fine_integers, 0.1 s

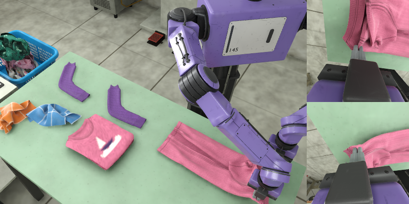R 551 -48 874, -5 4 -100, -67 -75 0, 3. L 446 46 874, 11 -10 -99, -66 -75 1, 3. Base. Camera 892 -458 1835, -64 9 -76, 14 99 0
55139,-4796,87381,-29099,11121,938,329,44589,4588,87402,28772,-10924,2076,320,0,0,0

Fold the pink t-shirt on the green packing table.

54057,-6234,90507,-29108,11151,1019,97,43350,3292,90507,28774,-10932,2026,90,2,0,1
